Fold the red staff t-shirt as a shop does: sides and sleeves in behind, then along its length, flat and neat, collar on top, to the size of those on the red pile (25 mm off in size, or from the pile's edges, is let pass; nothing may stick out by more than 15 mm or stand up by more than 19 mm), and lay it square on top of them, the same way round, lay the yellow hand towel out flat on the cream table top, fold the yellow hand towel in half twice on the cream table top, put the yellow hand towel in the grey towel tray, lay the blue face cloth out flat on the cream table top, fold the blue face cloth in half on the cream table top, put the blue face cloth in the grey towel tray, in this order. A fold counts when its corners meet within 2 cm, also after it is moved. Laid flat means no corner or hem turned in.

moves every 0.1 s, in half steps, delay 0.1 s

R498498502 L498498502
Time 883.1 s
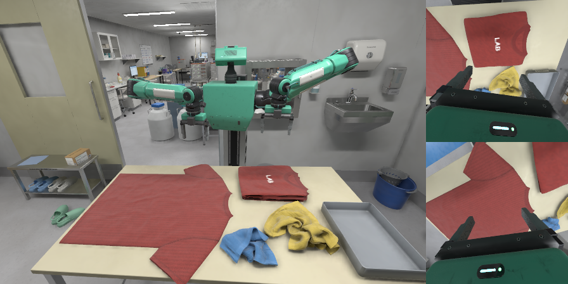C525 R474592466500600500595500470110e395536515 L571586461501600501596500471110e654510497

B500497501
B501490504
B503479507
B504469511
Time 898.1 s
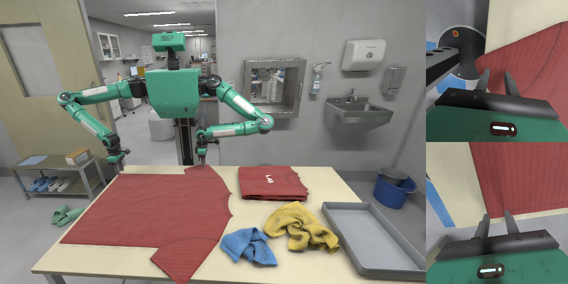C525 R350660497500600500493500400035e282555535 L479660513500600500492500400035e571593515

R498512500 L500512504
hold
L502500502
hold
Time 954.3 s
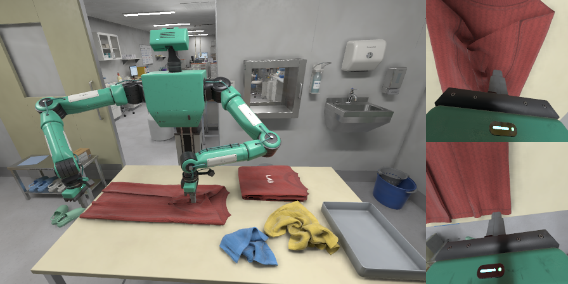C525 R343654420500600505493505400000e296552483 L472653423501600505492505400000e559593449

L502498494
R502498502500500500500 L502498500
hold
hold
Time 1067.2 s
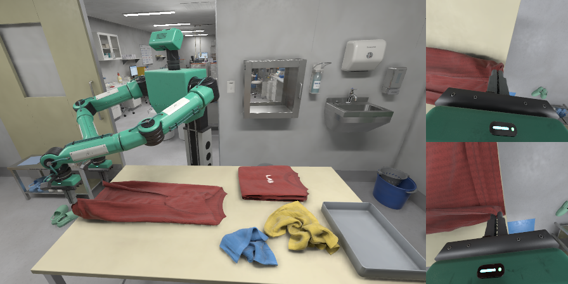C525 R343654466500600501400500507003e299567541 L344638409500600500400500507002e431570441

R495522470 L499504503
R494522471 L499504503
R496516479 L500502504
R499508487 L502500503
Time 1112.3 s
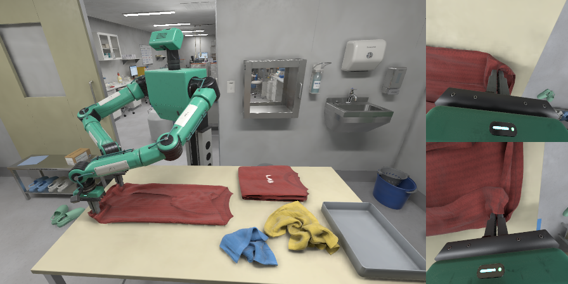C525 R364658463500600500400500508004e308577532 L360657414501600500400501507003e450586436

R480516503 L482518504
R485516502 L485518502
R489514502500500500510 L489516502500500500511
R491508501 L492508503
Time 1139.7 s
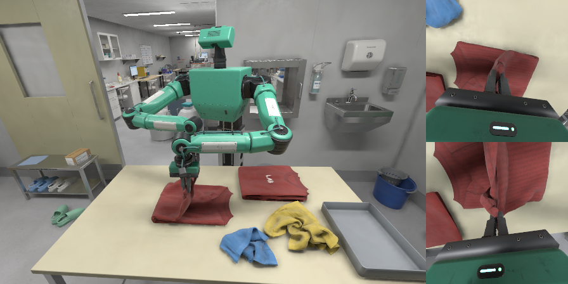C525 R474627457500600501400500507005e391572498 L470626408500600500400500507007e560575423

R536538500 L535538499
R536540500 L535538499
R536540500 L536540500
R534540501 L534540501
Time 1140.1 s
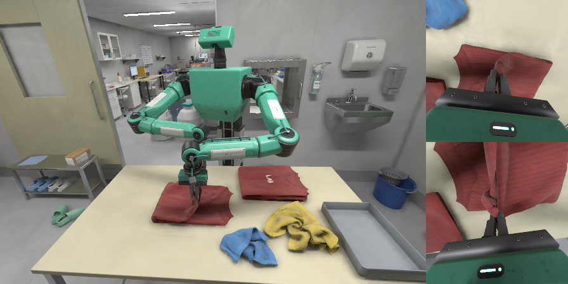C525 R483637456500600501400500507005e400578495 L479637407500600500400500507007e570580425

R533538499 L533538499
R529534499 L530536501
R523530502 L524530499
R516518501 L516520501
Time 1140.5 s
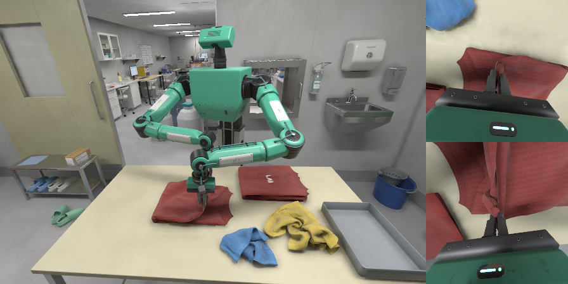C525 R489644456499600501400499507005e405582494 L485644407500600500400500507007e575582426

R510510502499500498500 L510510502
R504504503
hold
L499498503
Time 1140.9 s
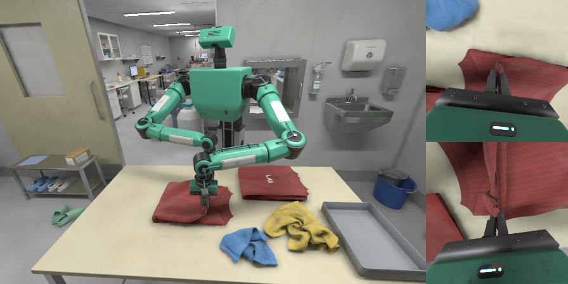C525 R491647456500600500400500507005e407584493 L486647406500600500400500507007e577583427

hold
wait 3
R504500503500500504500 L504498503500500504500
R507500501500500509500 L507500501500500509500
R514502502500500513500 L513502500500500513500
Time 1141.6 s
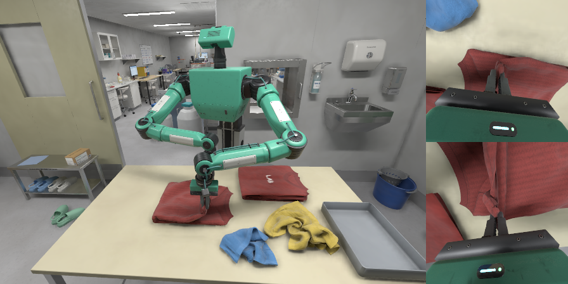C525 R491647456498600501400498507005e408584493 L487647406498600500400498507007e578583427

R516504501500500518500 L516504501500500518500
R518508500501500520500 L518506500501500520500
R516508501502500521500 L516510501502500519500
R514510502502500521500 L516510501501500520500
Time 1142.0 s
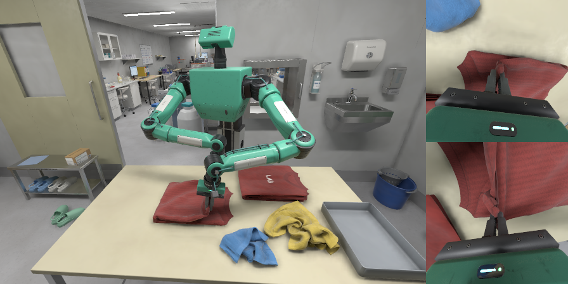C525 R495649455482598502402482507005e419583487 L491649406483598501402483507007e589585431

R514510502501500520500 L514510502501500520500
R514512502501500520500 L516512501501500520500
R516514501501500520500 L516514501501500520500
R516518501501500520500 L516518501501500520500
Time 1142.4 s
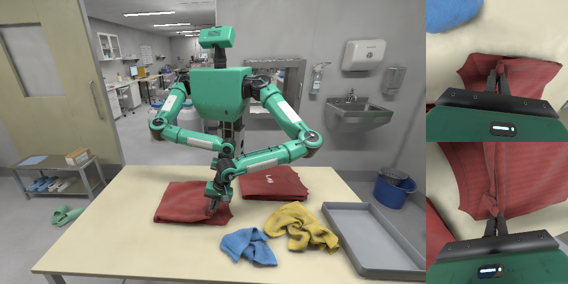C525 R498652455469595503405469507005e428583484 L494652406470595502405470507007e597586434

R514520502501500520500 L514520502501500520500
R514522502501500520500 L513522500501500520500
R514522502500500518500 L512522501502500519500
R510518502500498513500 L512518501501500515500
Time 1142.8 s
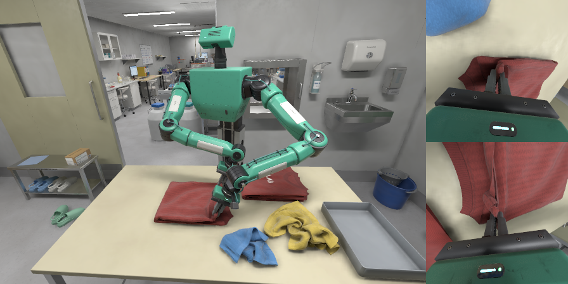C525 R502657455455589504411455507005e440584482 L497657406456590503411456507007e605588439

R505512502500498509500 L507512501500500509500
R502506504498500505500 L501506502500500504500
R499500503
R499498503500500500500
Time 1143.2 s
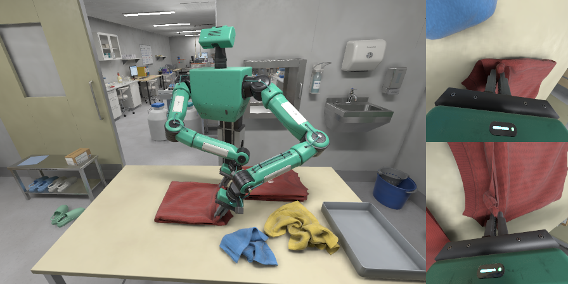C525 R503659455450586503414450507005e447585482 L499659405450587504414450507007e608590442

hold
R501498502
hold
hold
R504500503500500496510 L504498503499500494506
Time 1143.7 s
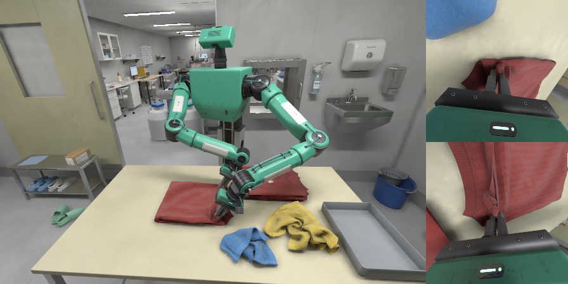C525 R503659455450587503414450506005e447585482 L499659405450587504414450507007e608590442

R505502502500502487516 L506500504498500487514
R507502501501502479500 L506500504499500480500
R505500502498500474507 L506500504498500474507
R508500503497500470500 L505500502497500470500
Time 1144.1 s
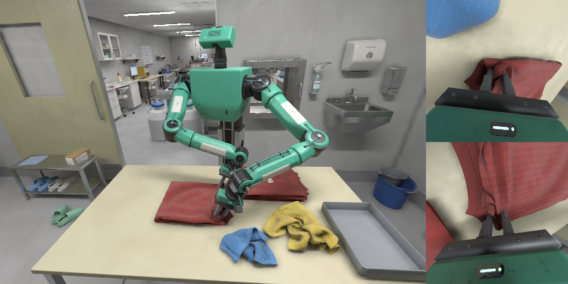C525 R504660454458591504410458507021e444585483 L500660406458591503410458507021e606589440

R506500504499500470506 L508500503499500470506
R510498502499500470500 L510496502499498470500
R512498501498500472500 L512496501498498472500
R513498500497500475500 L512498503497500475500
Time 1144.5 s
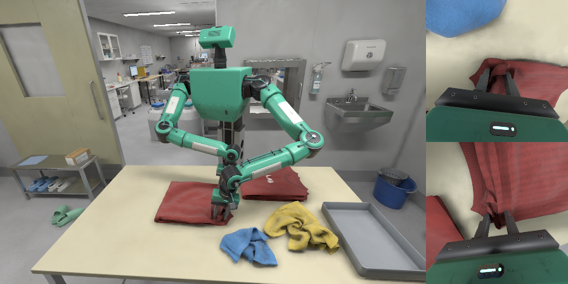C525 R506660455480598502402479507034e433588485 L502660405479598502402479507034e599588436

R514500502498500477500 L516500501498502477500
R516500501499500480500 L518498500499500480500
R518498500500500487503 L519498502499500485500
R521498501499500494500 L521498501
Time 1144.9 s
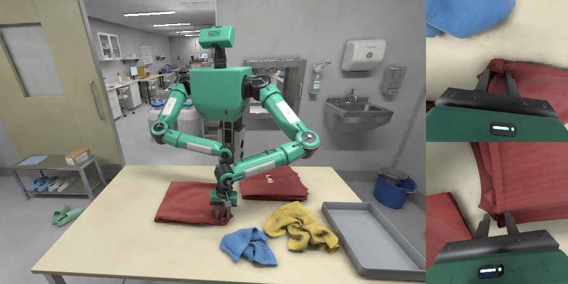C525 R510660454497600501400497507034e427591488 L505660405496600500400496507034e594587433

R523498502 L522498500
R522498500 L522498500
R521496501 L519496502500500500504
R516488501 L516488501e512484497
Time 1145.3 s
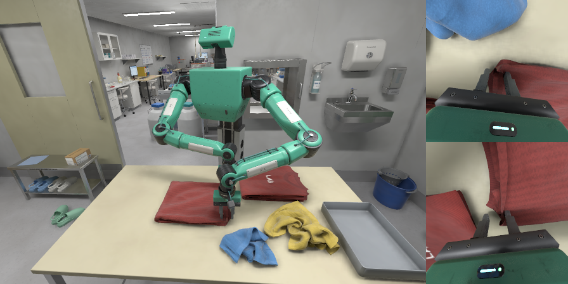C525 R515660454499600500400499507037e430591488 L510660405500600500400500507034e597585434

R512478501499500498508 L512478503499500498511e512484497
R510466502 L510464502
R508454503500500500518 L510452502500500500510
R505444502 L507444501
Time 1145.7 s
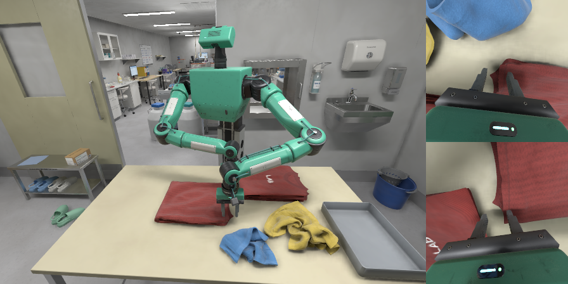C525 R518656454500600500400500507045e432590487 L513656405500600500400500507045e600582433

R504440503500500500505 L504440503500500500505
R499450503 L501448502
R499462503 L497462504
R499480503 L496478502
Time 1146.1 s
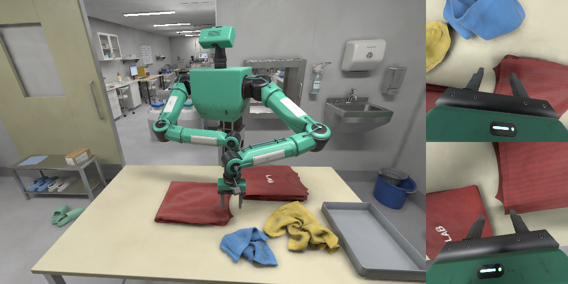C525 R519644454500600500400500507060e432585484 L515644405500600499400500507060e602578432

hold
hold
hold
R492504502499500503503 L495504504501500502503
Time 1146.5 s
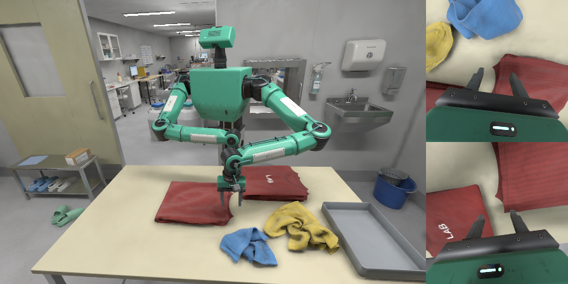C525 R519642454500600500400500507060e432584484 L514641404500600500400500507060e602577432

R486510503500500504506 L489512505500500504506
R481516502501500506500 L482518504500500504500
R477522502501500506505 L479522503501500506504
R477526502499500507500 L479526503502500508500
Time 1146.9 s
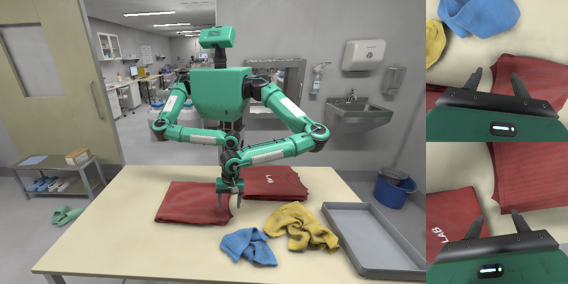C525 R516645454496600501400496507071e431584484 L511645405497600500400497507070e601579432

R479526502500500509504 L481528502500500509505
R483528502501500511500 L486528503500500509500
R487530502500500509500 L488530503499500507500
R493530504 L493530504500500504500
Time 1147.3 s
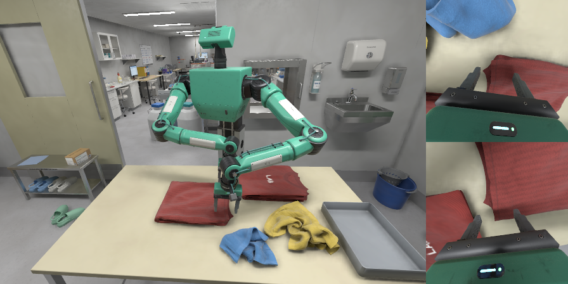C525 R511652453489599501401489507075e431586485 L508653405490600501401490507075e600583434

R495532504 L495530504
R497532504 L497532504
R499530503 L497532504
R499524503 L499524503
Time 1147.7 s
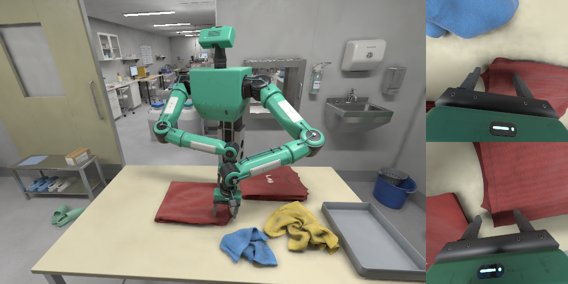C525 R511660454488599501401488507075e432589486 L507660405490599501401489507075e599586435

R499518503 L499516503
R499508503 L499508503
hold
hold
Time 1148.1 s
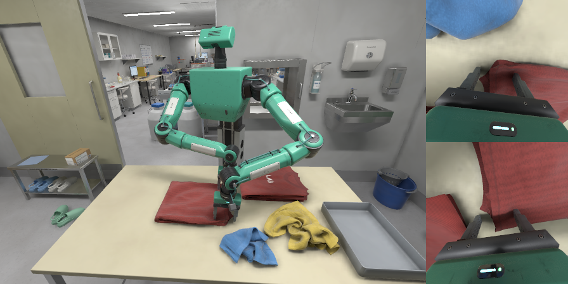C525 R511662454488599501401488507075e433590487 L507662405489599501401489507075e598587435

hold
R498500501 L501500502
R498504501 L499502503
R499506503 L499504503
R499504503 L499504503
R499504503 L499504503
